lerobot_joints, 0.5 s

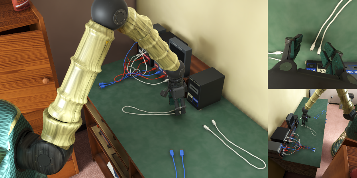R joints 157 20 -40 112 -4 -31 29, 525 -673 878, 5 -10 -99, 94 35 1, 66. Torso joints 495. Base. Camera -583 -614 1862, 78 11 -62, 11 -99 -3
{"j1.pos": 156.7, "j2.pos": 20.4, "j3.pos": -39.7, "j4.pos": 112.5, "j5.pos": -3.9, "j6.pos": -30.9, "j7.pos": 28.7, "grip.pos": 59, "t1.pos": 494.9, "forward.pos": 0.0, "left.pos": 0.0, "turn_left.pos": 0.0}

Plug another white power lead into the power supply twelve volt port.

{"j1.pos": 154.8, "j2.pos": 21.5, "j3.pos": -39.5, "j4.pos": 110.0, "j5.pos": -3.1, "j6.pos": -32.3, "j7.pos": 29.7, "grip.pos": 23, "t1.pos": 494.9, "forward.pos": 0.0, "left.pos": 0.0, "turn_left.pos": 0.0}
